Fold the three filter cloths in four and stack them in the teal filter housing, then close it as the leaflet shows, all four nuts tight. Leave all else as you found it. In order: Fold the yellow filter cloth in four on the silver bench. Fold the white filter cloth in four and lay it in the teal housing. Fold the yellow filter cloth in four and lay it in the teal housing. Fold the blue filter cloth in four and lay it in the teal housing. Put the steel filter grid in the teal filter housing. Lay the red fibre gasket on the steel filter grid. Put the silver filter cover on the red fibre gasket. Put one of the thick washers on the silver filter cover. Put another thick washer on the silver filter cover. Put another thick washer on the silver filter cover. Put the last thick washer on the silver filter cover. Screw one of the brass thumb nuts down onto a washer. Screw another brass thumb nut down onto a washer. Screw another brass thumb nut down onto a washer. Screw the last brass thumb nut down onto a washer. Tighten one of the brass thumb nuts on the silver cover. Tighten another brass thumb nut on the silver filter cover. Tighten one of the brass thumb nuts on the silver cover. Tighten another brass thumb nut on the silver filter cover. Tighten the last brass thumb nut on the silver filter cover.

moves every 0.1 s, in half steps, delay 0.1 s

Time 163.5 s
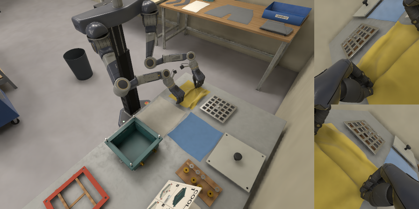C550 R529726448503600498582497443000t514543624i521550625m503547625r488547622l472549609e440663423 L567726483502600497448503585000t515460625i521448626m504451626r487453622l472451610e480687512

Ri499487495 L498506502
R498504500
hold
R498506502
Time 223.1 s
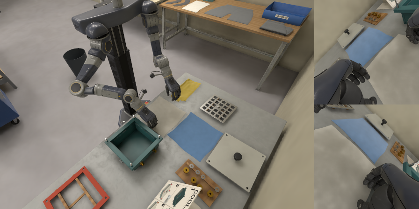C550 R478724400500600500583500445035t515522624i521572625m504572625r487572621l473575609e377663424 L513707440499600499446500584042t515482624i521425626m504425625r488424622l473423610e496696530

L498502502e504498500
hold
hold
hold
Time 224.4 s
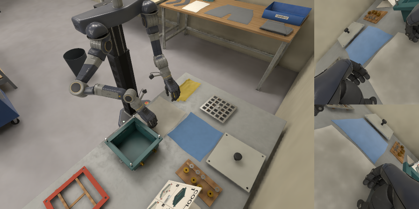C550 R478723400500600500583500445035t515522624i521572625m504572625r487572621l473575609e377663424 L513708440500600500445500584042t515482624i521425626m504425625r488424622l473423610e496695531

L498514500t500498500i500502500m500501500l500499500
L498528498t500495500i500503500m500502500l500502500
L498540496t500501500i500501500
L498546494t500501500
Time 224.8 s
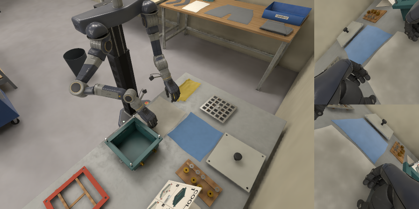C550 R478723400500600500583500445035t515522624i521572625m504572625r487572621l473575609e377663424 L513712439500600500445500584036t515478624i521428626m504426625r488427622l473424610e496696531

L500546494i500499500
L500536496
L500524498
L500512500
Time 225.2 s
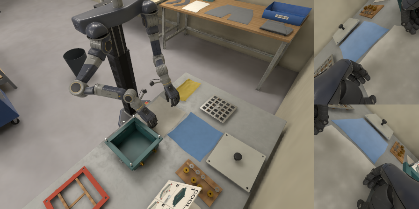C550 R478723400500600500583500445035t515522624i521572625m504572625r487572621l473575609e377663424 L512721438500600501445499584036t515478624i521428626m504428625r488427622l473425610e495697534

hold
hold
L500500504
R500506502 L500506504
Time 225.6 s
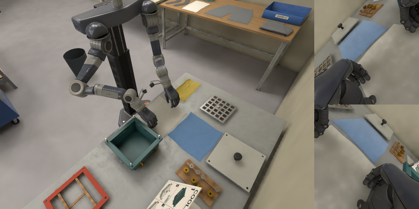C550 R478723400500600500583500445035t515522624i521572625m504572625r487572621l473575609e377663424 L512723437500600500445500584036t515478624i521428626m504428625r488427622l473425610e495697534

R500512502 L500514502
R500514504 L500520502
R500514502 L500520502
R500512502 L500512502
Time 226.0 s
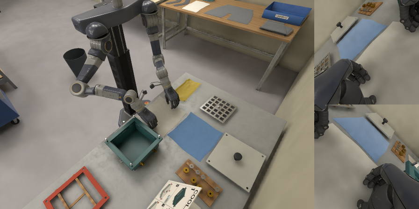C550 R478726400500600500583500445035t515522624i521572625m504572625r487572621l473575609e378664425 L512726437500600500445500584036t515478624i521428626m504428625r488427622l473425610e494697535

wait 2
R500508502t500499501
L500508504
R498506502
hold
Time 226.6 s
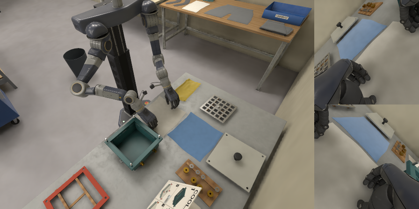C550 R478727401501600500583500445035t515522624i521572625m504572625r487572621l473575609e378665425 L512727437500600499445500584035t515478624i521428625m504428625r488427622l473425610e494697535

hold
Rt500505500i500495500m500495500r500495500l500496500 Lt500496500i500505500m500505500r500506500l500504500
hold
Rt500505500i500495500m500495500r500495500l500496500 L498506504t500496500i500505500m500505500r500506500
Rt500505500i500495500m500495500r500495500l500495500 Lt500496500i500505500m500505500r500506500l500505500
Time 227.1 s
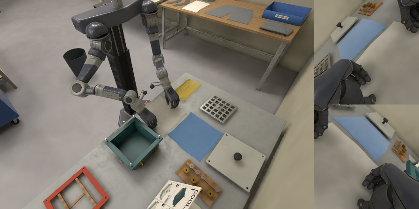C550 R478727401500600500583500445028t515525625i521568625m504568625r487568621l473571609e378665425 L512727437500600499445500584029t515476624i521432625m504432625r488432622l473429610e494697535

Rt500505500i500495500m500495500l500495500 Li500505500m500505500r500506500
R500504500t500505500i500495500m500495500r500495500l500495500 L500508504t500496500i500505500m500505500r500506500l500505500
Rt500505500i500494500m500495500r500495500l500494500 Lt500496500i500505500m500505500r500506500l500506500
Rt500505500i500494500m500495500r500495500l500494500 Lt500496500i500505500m500505500r500506500l500506500
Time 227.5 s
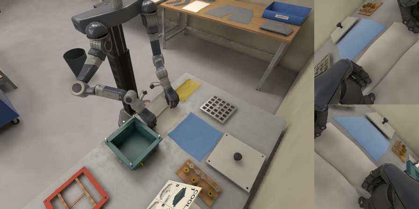C550 R478726400500600500583500445017t515530625i521562626m504562625r487563621l472565609e378665425 L512727437500600499445501584020t515473624i521438625m504438625r488440622l472434610e494697535

R498506502t500505500i500494500m500495500r500495500l500494500 Lt500496500i500505500m500505500r500506500l500506500
Rt500505500i500494500m500495500r500495500l500494500 L500506504t500495500i500506500m500505500r500506499l500506499
Rt500505500i500493500m500495500r500495500l500494500 Lt500495500i500506500m500505500r500506499l500506499
R498504502t500505500i500493499m500495500r500495500l500494500 L500508504t500494500i500507500m500505500r500506500l500506500
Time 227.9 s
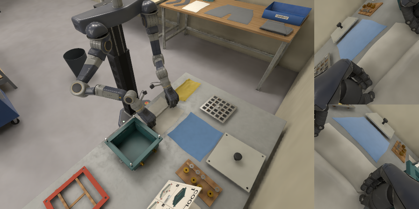C550 R478726400501600500583499445006t515535625i521555626m504555625r487556622l472557610e378665425 L512727437500600499445501584010t515469625i521443626m504444625r488447622l472442609e494697535

Rt500506500i500492498m500495500r500495500l500494500 Lt500495500i500507499m500505500l500505500
Rt501506499m500495499r500495500l501494500 Lt500494500i500507498m500506500r500503500l500505500
R498506500t501502499m500494499r500495500 Lt500494500m500506500l501504500
Rt501511497i499494498m500497498r500496500 L500508506t500496499i500503499m500503499
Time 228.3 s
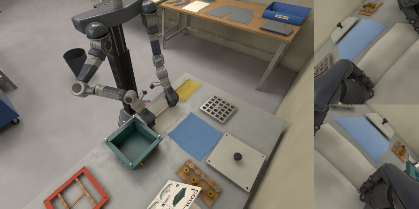C550 R478726401501600500583499445000t514537625i522551626m504552626r487550622l472550610e378665425 L512727437500600499445501584000t515464625i522449626m504450626r488452622l472449609e494697535

Rt502519493i498491496m500495497 Lt500489497i499506498m501503498
Rt503527490i498487495m500494497 Lt501481493i498510496m501505497l500501500
Rm500493497 Lt502475490i498514494m501507496
hold
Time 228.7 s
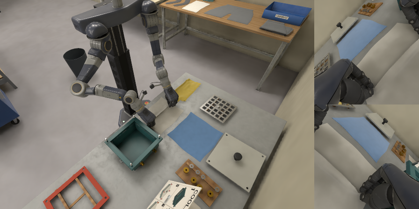C550 R478726400501600500583499445000t514538625i523550626m504552626r487547622l473548610e378665425 L512727437500600500445500584000t515458624i521452625m504451625r488453622l473451609e494697535

R498508502t503526490
R498506502i496489495m501492496 L500506504t502484493i496511495m500505498
hold
L500508504
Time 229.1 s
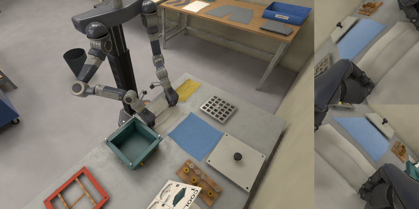C550 R478726401501600500583499445000t514541625i522546624m503552626r487547622l473548610e378665425 L512727437500600500445500584000t514455622i522451625m504453624r488453622l472451609e494697535

Rm502491496 Li499513494
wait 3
R498504500 L500506504
R498500500 L500500504
R498494500 L500494506
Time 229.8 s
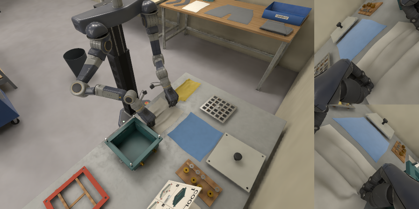C550 R478726401501600500583499445000t514542625i521547625m503552626r487547622l473548610e378665425 L512727437500600500445500584000t514454622i522451625m504454624r488453622l472451609e494697535

R498486500 L500484506
R498480502 L500478504
R498478504 L500478502
R500484504 L500484504
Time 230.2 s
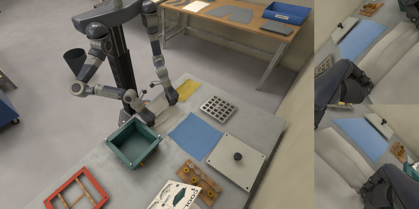C550 R477723400501600500583500445000t513543624i521548625m503553627r487547622l473548610e377664424 L512724438500600500445500584000t514454622i522451625m504453625r488453622l472451609e494697535

R500490502 L500488504
R502494502 L500492502i498510496m501502498r500496500l500497500
Ll500496500
Lt503488495i498509496m500502498r500497500
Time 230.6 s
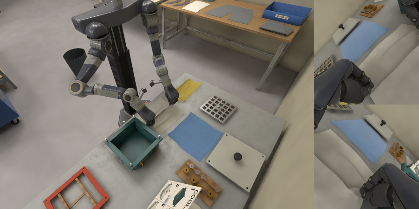C550 R478722400500600500583500445000t513543624i521548625m503553627r487547622l473548610e377663424 L512722438500600500445500584000t514454622i522450626m504452625r488451621l472450609e495697534

Lt501498499i499505498m499500500
Lt500504500i499502499m499498500
Li499502499
Lt500503500i500501500m500498501l500499500
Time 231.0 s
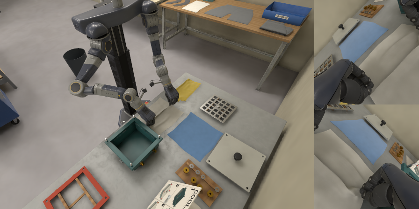C550 R478722400500600500583500445000t513543624i521548625m503553627r487547622l473548610e377663424 L512722438500600500445500584000t514455622i522449626m503451625r488449622l472447609e495697534

L500502502t500508501i501495501m499493502r499494501l499494501
L498502502t500517502i501483502m499487502r499485501l499487501
L496504502t500520502i500485500m500481501r500481501l500486500
L496504500i500482500m501486499r501487499l501487499
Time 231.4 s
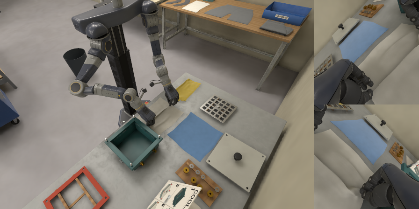C550 R478722400500600500583500445000t513543624i521548625m503553627r487547622l473548610e377663424 L512722438500600500445500584011t514467624i523442628m502441626r487439622l471438610e495697534

L496504500t501507500i499488499m501490499r501493499l501491499
L496504500i499494499
L496506500i499499499m500498500
L496504500i499502499m501500500
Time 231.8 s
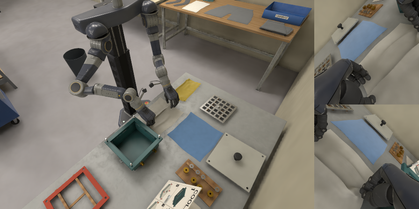C550 R478722400500600500583500445000t513543624i521548625m503553627r487547622l473548610e377663424 L511724437500600500445500584035t514478624i522428627m503428625r488429622l472427609e494697534

L498502500t500500501i500501499
L498502502
hold
hold
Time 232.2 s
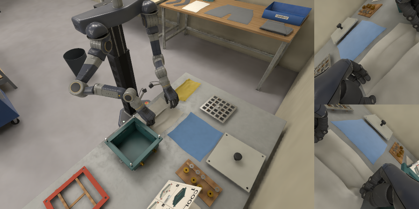C550 R478722400500600500583500445000t513543624i521548625m503553627r487547622l473548610e377663424 L511724437500600500445500584034t514478625i521429625m504429625r488429622l472427609e494697534

L500498502
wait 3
L500500502
L500506502
L500514502
L500518504
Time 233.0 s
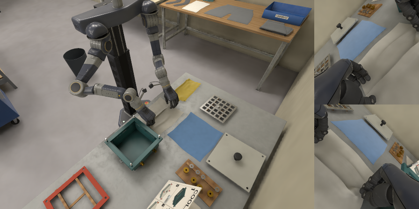C550 R478722400500600500583500445000t513543624i521548625m503553627r487547622l473548610e377663424 L511725437500600500445500584034t514478625i521429625m504429625r488429622l472427609e494697534

L500516504
hold
L500510504t501499499
L500508504i499500500m499500500
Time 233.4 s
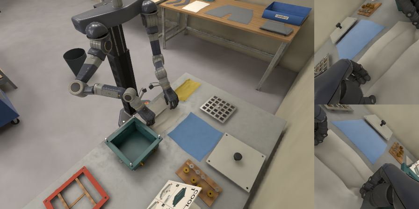C550 R477721400501600500583500445000t513543624i521548625m503553627r487547622l473548610e377663424 L511727437500600500445500584034t514478625i521429625m504429625r488429622l472427609e494697535

L500506504
hold
Li500499500
Lt501500501
hold
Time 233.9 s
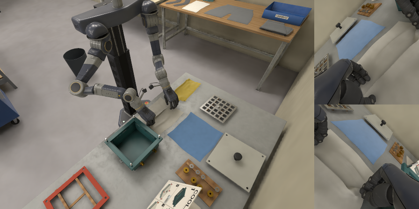C550 R478722400501600500583500445000t513543624i521548625m503553627r487547622l473548610e377663424 L511727436500600500445500584033t515477624i521430625m504430625r488429622l472427609e494697535

Lm500499501
Li500499501
hold
Lt500495500i500505500m500505500r500505500l500505500
Li500506500
Lt500494500i500507500m500505500r500505500l500505500
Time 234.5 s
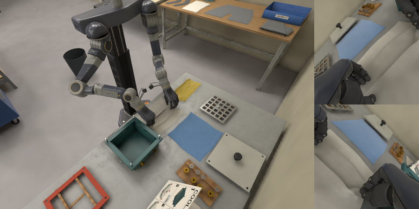C550 R478722400500600500583500445000t513543624i521548625m503553627r487547622l473548610e377663424 L511727436500600500445500584028t515475625i521431626m504432625r488431622l472429609e494697535

Lt500495500i500506500m500505500r500505500l500505500
Lt500495500i500506500m500505500r500505500l500505500
Lt500495500i500506500m500505500r500505500l500505500
Lt500495500i500506500m500505500r500505500l500505500
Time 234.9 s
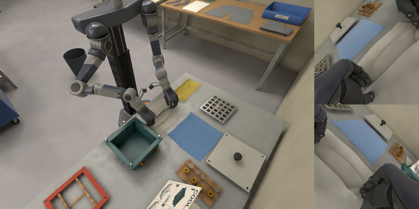C550 R478722400500600500583500445000t513543624i521548625m503553627r487547622l473548610e377663424 L511727436500600500445500584015t515469625i521439626m504438625r488438622l472436609e494697535

Lt500495500i500506500m500505500r500505500l500505500
Lt500495500i500506500m500505500r500505500l500506500
Lt500495500i500506500m500505500r500505500l501506500
L498508506t500494500i500506499m500505500r500505500l501506500
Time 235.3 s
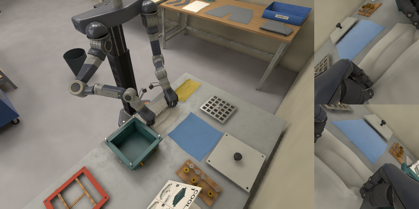C550 R478722400500600500583500445000t513543624i521548625m503553627r487547622l473548610e377663424 L511727436500600499445500584003t515464625i521446626m504444625r488444622l472443609e494697535

Lt500493500i500506499m500506500r500505500l500506500
Lt500495499m500506499r500505500l500505500
L500508504t500497499i500503499m501507499r500505500l500504500
Lt501486496i499507498m501504498
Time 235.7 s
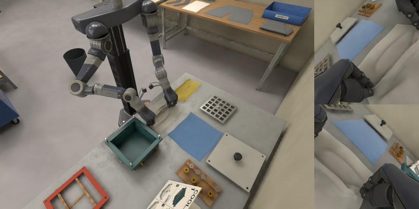C550 R478722400501600500583500445000t513543624i521548625m503553627r487547622l473548610e377663424 L511726436500600499445501584000t514463626i521449626m503449626r488450622l472450610e494697535

Lt502477492i499511496m501505497
Lt503471488i499514494m501506496
L498506506
Lt503473489
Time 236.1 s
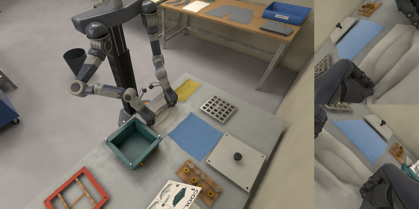C550 R478722400501600500583500445000t513543624i521548625m503553627r487547622l473548610e377663424 L511727437500600500445500584000t515461625i525451625m504449626r488453622l472451609e494697534

L500506504i493511495
hold
hold
Li498514494
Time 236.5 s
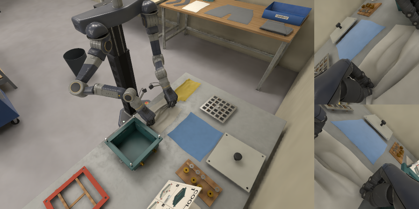C550 R478722400501600500583500445000t513543624i521548625m503553627r487547622l473548610e377663424 L511727437500600500445500584000t512459625i521450626m504448626r488453622l472451609e494697534

hold
hold
Li493510496
hold
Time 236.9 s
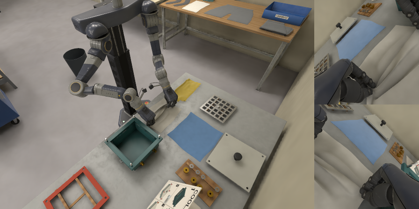C550 R478722400500600500583500445000t513543624i521548625m503553627r487547622l473548610e377663424 L511727437500600500445500584000t513460625i526453625m505448626r488453622l472451609e494697534

Li495511495
L500504506i498513494
R500498502 L502498506
R500494504 L504488506
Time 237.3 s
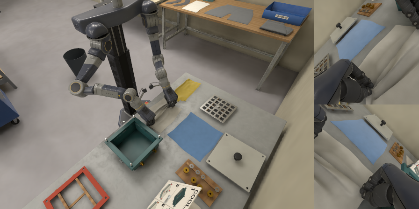C550 R478722400500600500583500445000t513543624i521548625m503553627r487547622l473548610e377663424 L511726437500600500445500584000t511459625i520450625m504447626r488453622l472451609e494697535

R500488504 L506476508
R500484504 L506468508
R500482504 L506466508
R502480506 L506464506
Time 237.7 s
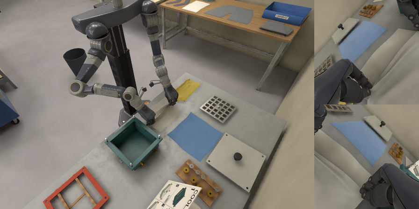C550 R478719401501600500583500445000t513543624i521548625m503553627r487547622l473548610e377662424 L512721438500600500445500584000t509459624i518450625m504445627r488453622l472451609e494697534

R502476506498500500500 L506466506498500498500
R502476504498500498500 L506472506
R502482504 L504480506
R500490504 L502488504
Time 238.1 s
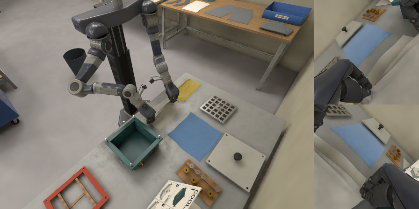C550 R479715401502600499583498445000t513543624i521548625m503553627r487547622l473548610e377661423 L513715438501600499445501584000t509459624i518450625m504445627r488453622l472451609e495696533

hold
hold
R500496502 L500498504
R500488502498500498500 L502490504498500498500
R502478502 L504480504
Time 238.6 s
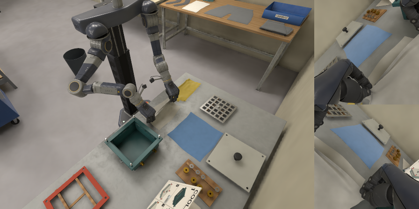C550 R479714401501600499583498445000t513543624i521548625m503553627r487547622l473548610e377661423 L513714438501600499445501584000t509459624i518450625m504445627r488453622l472451609e496696532

R504468500498500498500e502484490 L506468502498500498500
R508462498498500498500e503482486 L510460500496500498500
R512460496496502496500e508486488 L514458497496500498500
R516458497496500494500e510484488 L516458493496502496500
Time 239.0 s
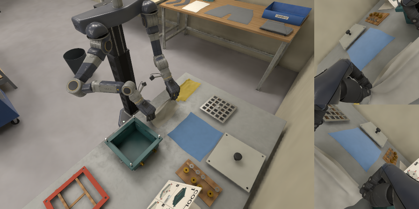C550 R480708401503600498583496445000t512545623i521548625m503551626r487547622l473548610e377658421 L515708438502600497445504583000t509459624i518450625m504445627r488453622l472451609e497695530

R518460493 L518462491496500496500
R520466489498500496500 L520466489494500498500
R523470485498500494500t503500500i500501500m501499499r500504500l500504500 L523470485496500498500
R527472483498500494500 L527472481496500496500
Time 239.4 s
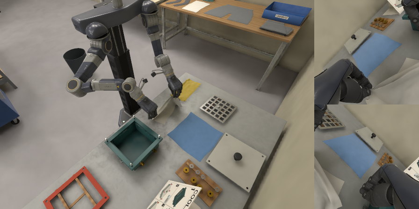C550 R484700398506600496583492445000t512545623i521548625m503551626r487547622l473548610e380655418 L519700435504600493445508583000t509459624i518450625m504445627r488453622l472451609e499693526

R531474477496500496500t504507498i499497499m501497498 L531474477496500496500
R533478475496500496500t503510497i499495498m500496498 L533478475496500498500
R533482473t503504499i499498499m500498499 L533482475496500498500
R531484475498500496500t502501500i500499499 L531486475496500498500
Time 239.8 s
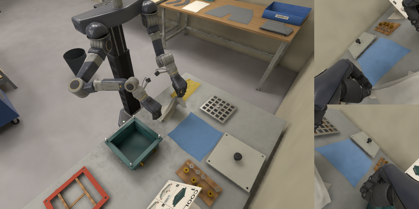C550 R490694393510599494583488445000t513544624i521550626m504551626r487551622l473552610e385653415 L525694430506599491446511583000t509459624i518450625m504445627r488453622l472451609e502690521

R525490479t502501499e524488487 L525490479496500498500
R519494485t502502499 L518492487
R510496496t502503499 L510496496498500498500
R502496502
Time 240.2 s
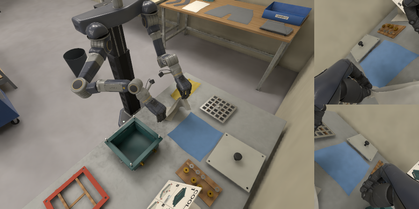C550 R496692387511599493582487445000t513543624i521551625m504551626r487551622l473552610e390651412 L531692424507599489446513583000t509459624i518450625m504445627r488453622l472451609e505687518

Rt502503499
hold
L500498502
hold
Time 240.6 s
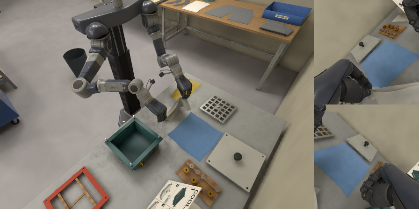C550 R496692387512599493582486445000t513543624i521551625m504551626r487551622l473552610e390651412 L532692424508599488446514583000t509459624i518450625m504445627r488453622l472451609e505687518

hold
hold
hold
R500502510
R503506516500502502500t501498500i500503501m500502500r500504501l499504500
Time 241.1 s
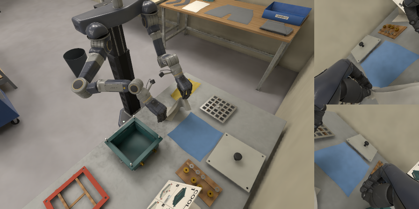C550 R496692387512599493582486445000t513543624i521551625m504551626r487551622l473552610e390651412 L532692424508599488446514583000t509459624i518450625m504445627r488453622l472451609e505687517

R503510524500502504500t501485501i501515502m500509499r500513501l498512501
R505516532502502504500t501474501i502528502m500521501r500523500l499522501
R507520536504504504500t501475500i500520500m500523500r501518500l501519500
R507524536504504506500i499514498m500517499r501510499l501512499
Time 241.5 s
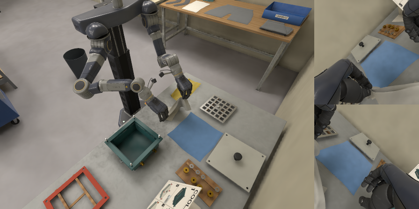C550 R497695393509599494582489443028t514525625i523571628m504566626r487568622l471569611e392653413 L532692424508599488446514583000t509459624i518450625m504445627r488453622l472451609e505687518

R507526536502502506500m500508499r500508499l501509499
R505528534502502506500
R507528530502502504500i500501500
R507530530504500504500t501501501i499499500e516508501
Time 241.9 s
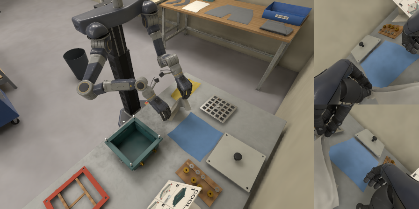C550 R499702400505600496581494441049t514515624i522579625m504578625r488578621l472581610e395656413 L532692424508599488446514583000t509459624i518450625m504445627r488453622l472451609e505687518

R507532528504500504500
R507532524502500504500
R507532522502500504500
R507528520502500504500
